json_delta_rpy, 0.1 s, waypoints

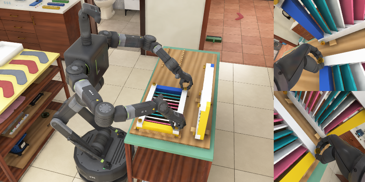R 611 -190 77, 0 0 -100, 94 34 0, 17, tips 13 31 124, 24 65 125, 6 63 125, -10 41 61, -21 40 55. L 610 192 77, 0 1 -100, -94 -35 0, 18, tips 16 -30 124, 24 -62 125, 6 -63 125, -10 -40 61, -21 -39 55. Base. Camera 703 -1221 1171, -24 74 -63, 96 28 -3

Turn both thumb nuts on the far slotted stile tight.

{"right": {"position": {"x": 1.4, "y": 0.7, "z": 0.2}, "rotation": {"roll": 0.1, "pitch": 0.2, "yaw": -38.5}, "grip": 0.03, "thumb": {"thumb_x": 3.9, "thumb_y": 15.2, "thumb_z": -4.7}, "index": {"index_x": -1.3, "index_y": -7.7, "index_z": -2.0}, "middle": {"middle_x": -0.1, "middle_y": -7.1, "middle_z": -3.0}, "ring": {"ring_x": 0.1, "ring_y": 0.9, "ring_z": -4.0}, "little": {"little_x": -0.3, "little_y": 0.8, "little_z": -2.7}}, "left": {"position": {"x": 0.5, "y": 0.3, "z": -0.3}, "rotation": {"roll": -0.3, "pitch": 0.0, "yaw": -40.8}, "grip": 0.03, "thumb": {"thumb_x": -0.1, "thumb_y": -16.0, "thumb_z": -4.8}, "index": {"index_x": -1.8, "index_y": 9.9, "index_z": -3.3}, "middle": {"middle_x": 0.0, "middle_y": 7.8, "middle_z": -2.7}, "ring": {"ring_x": 0.0, "ring_y": -0.9, "ring_z": -3.8}, "little": {"little_x": -0.3, "little_y": -0.9, "little_z": -2.7}}, "base": {"forward": 0.1, "left": 0.6, "turn_left": 0.0}}
